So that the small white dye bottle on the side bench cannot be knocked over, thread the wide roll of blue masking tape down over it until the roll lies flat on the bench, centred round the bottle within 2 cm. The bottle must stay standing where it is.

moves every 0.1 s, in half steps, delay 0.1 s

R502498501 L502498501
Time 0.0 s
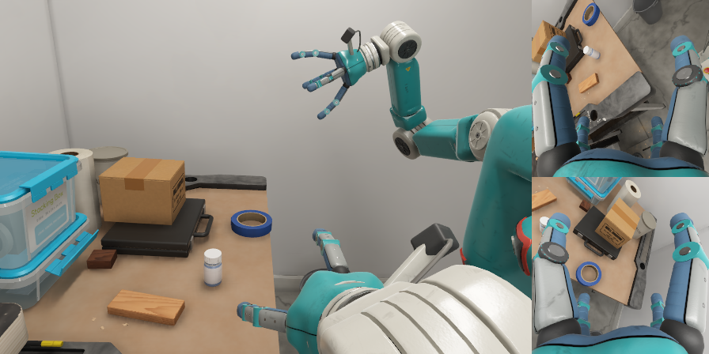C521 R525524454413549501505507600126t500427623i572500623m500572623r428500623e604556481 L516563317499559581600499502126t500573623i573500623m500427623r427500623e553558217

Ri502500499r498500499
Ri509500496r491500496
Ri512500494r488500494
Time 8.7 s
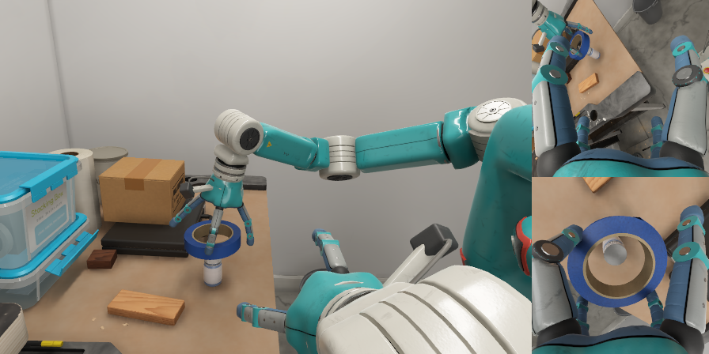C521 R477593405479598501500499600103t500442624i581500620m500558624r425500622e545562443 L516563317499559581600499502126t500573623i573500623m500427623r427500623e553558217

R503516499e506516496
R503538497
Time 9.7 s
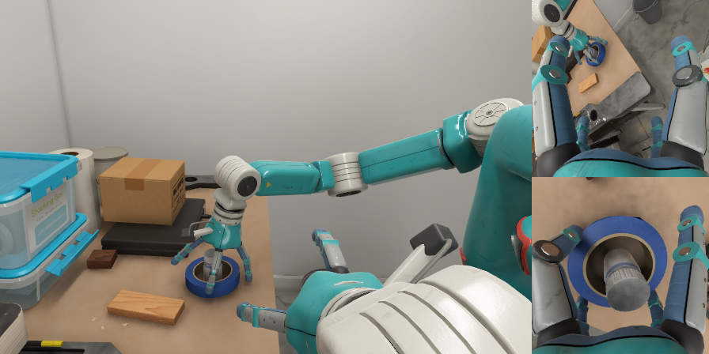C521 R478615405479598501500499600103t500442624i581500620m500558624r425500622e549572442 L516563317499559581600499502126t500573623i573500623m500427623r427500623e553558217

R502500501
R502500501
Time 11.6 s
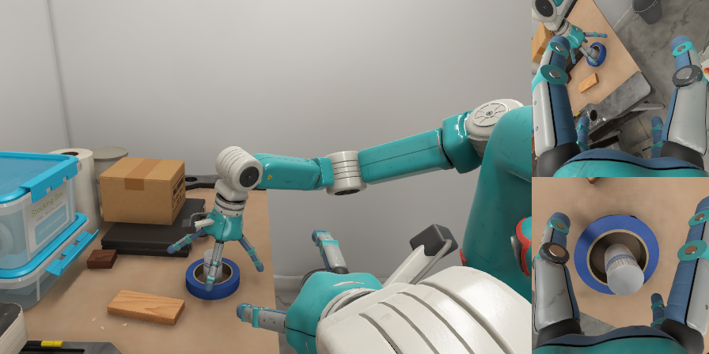C521 R478608405478598501500499600126t500427623i591500613m500573623r405500609e549571442 L516563317499559581600499502126t500573623i573500623m500427623r427500623e553558217

R534404499499502508500i503500497
R551414499499504508500i503500498e509450546
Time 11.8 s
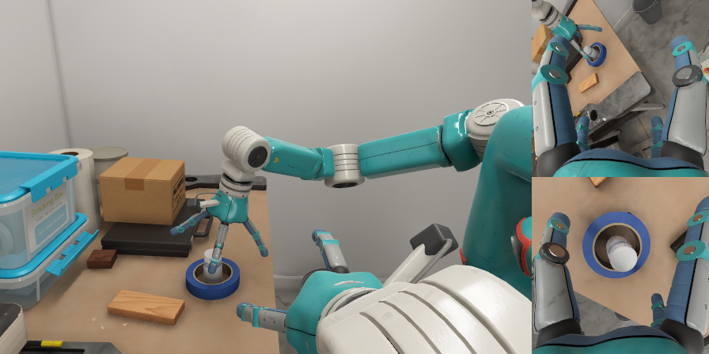C521 R481597404476597501501499600126t500427623i591500613m500573623r405500609e548567445 L516563317499559581600499502126t500573623i573500623m500427623r427500623e553558217

R568428498499504508500e517434561
R577444497500504506500i503500497e524442559
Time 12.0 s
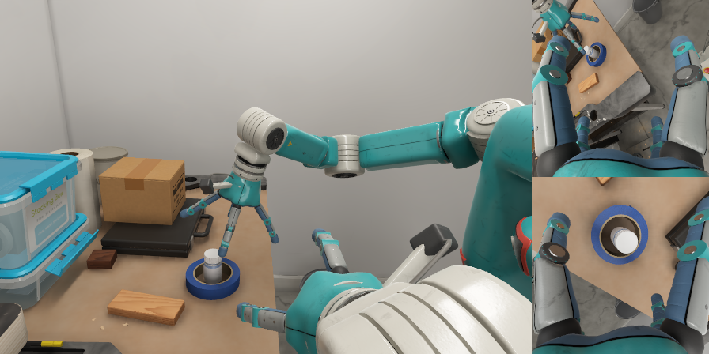C521 R486589404472596501503499600126t500427623i592500612m500573623r405500609e549563449 L516563317499559581600499502126t500573623i573500623m500427623r427500623e553558217

R577464499501502504500i504500496e527454550
R562478498499502504500e525464538
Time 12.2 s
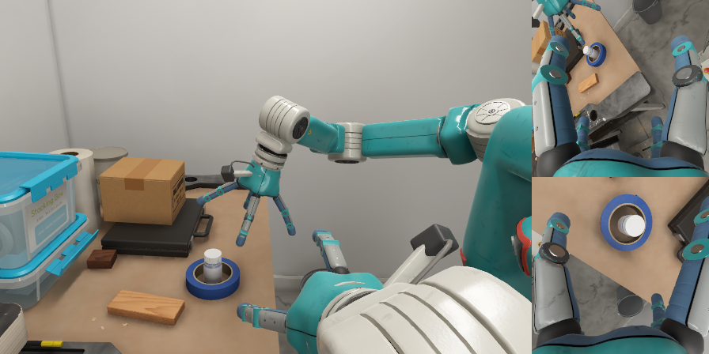C521 R494583404470595502504499600126t500427623i593500611m500573623r405500609e552556456 L516563317499559581600499502126t500573623i573500623m500427623r427500623e553558217

R547486499
R528492499i501500499
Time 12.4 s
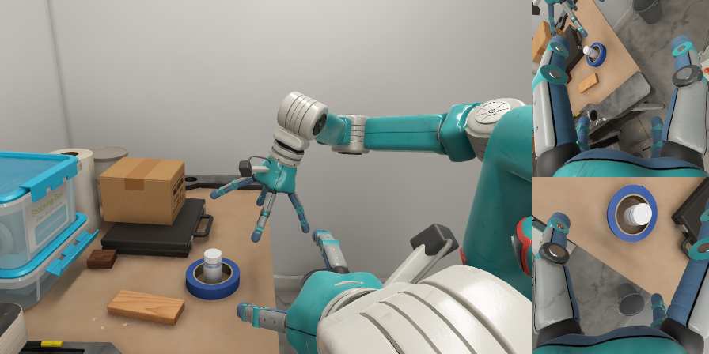C521 R500582404468595501505500600126t500427623i596500609m500573623r405500609e555552460 L516563317499559581600499502126t500573623i573500623m500427623r427500623e553558217

R511496500500500500500
hold
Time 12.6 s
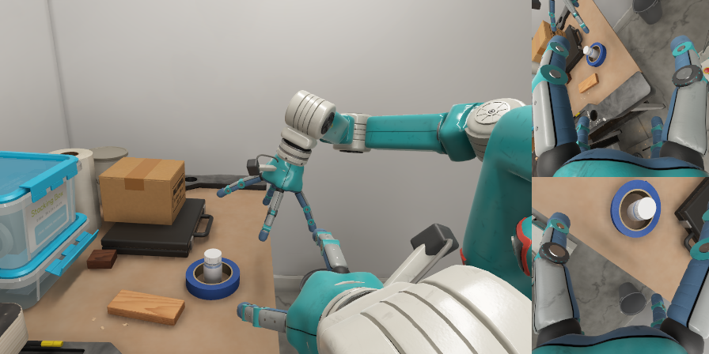C521 R503581404468595501505500600126t500427623i596500608m500573623r405500609e556551462 L516563317499559581600499502126t500573623i573500623m500427623r427500623e553558217

hold
hold
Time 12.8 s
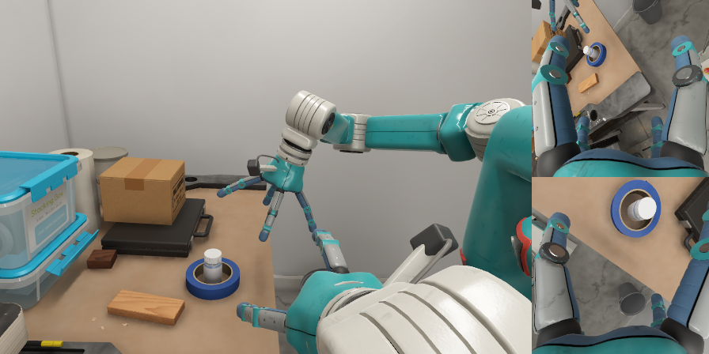C521 R503581404468595501505500600126t500427623i596500608m500573623r405500609e556551462 L516563317499559581600499502126t500573623i573500623m500427623r427500623e553558217

hold
hold
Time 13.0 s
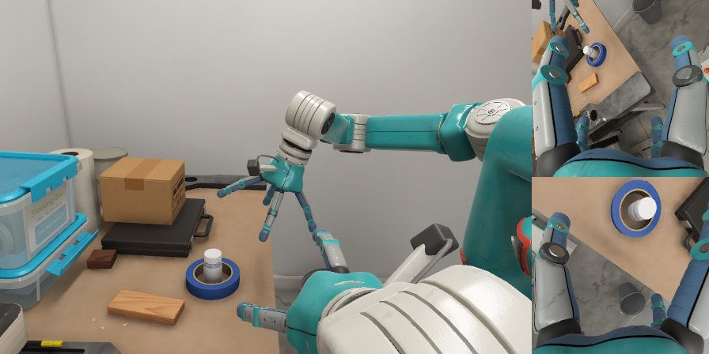C521 R503581404468595501505500600126t500427623i596500608m500573623r405500609e556551462 L516563317499559581600499502126t500573623i573500623m500427623r427500623e553558217

hold
hold
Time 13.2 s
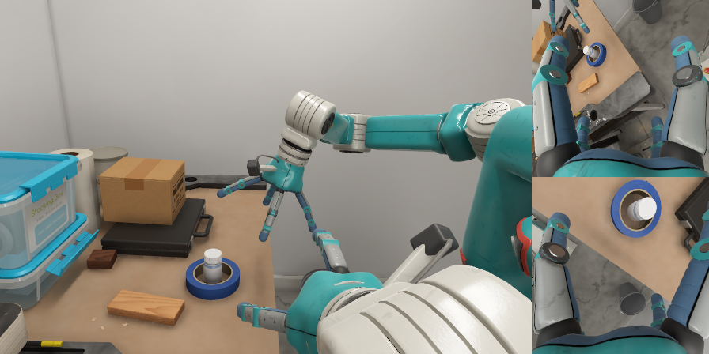C521 R503581404468595501505500600126t500427623i596500608m500573623r405500609e556551462 L516563317499559581600499502126t500573623i573500623m500427623r427500623e553558217

hold
hold
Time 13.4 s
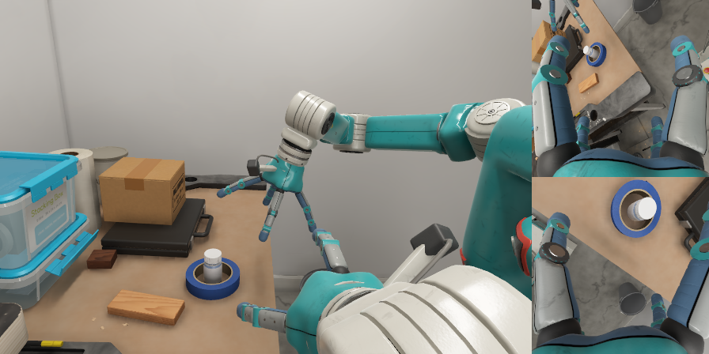C521 R503581404468595501505500600126t500427623i596500608m500573623r405500609e556551462 L516563317499559581600499502126t500573623i573500623m500427623r427500623e553558217

done
